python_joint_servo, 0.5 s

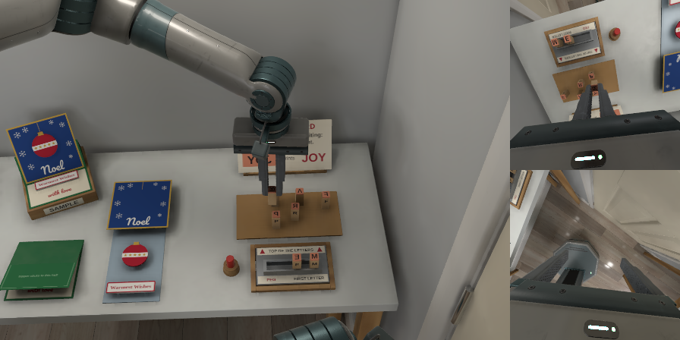R joints 44 41 -64 134 -120 107 -99, 404 -178 228, 0 0 -100, 0 -100 0, 128. L joints 63 42 -90 86 70 -70 -74, 611 293 100, 0 0 -100, -86 52 0, 15. Torso joints 906. Base. Camera 272 -355 1007, 28 59 -76, 89 -46 -3
right.servo_j([0.765, 0.708, -1.112, 2.339, -2.091, 1.874, -1.734])
right.gripper.move(0.128)
left.servo_j([1.093, 0.735, -1.575, 1.497, 1.225, -1.223, -1.290])
left.gripper.move(0.015)
torso.move(0.906)
base.move(0.000, 0.000, 0.000)

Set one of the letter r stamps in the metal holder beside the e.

right.servo_j([0.765, 0.708, -1.113, 2.338, -2.092, 1.873, -1.734])
left.servo_j([0.797, 0.605, -1.135, 1.624, 0.954, -1.536, -0.056])
left.gripper.move(0.009)
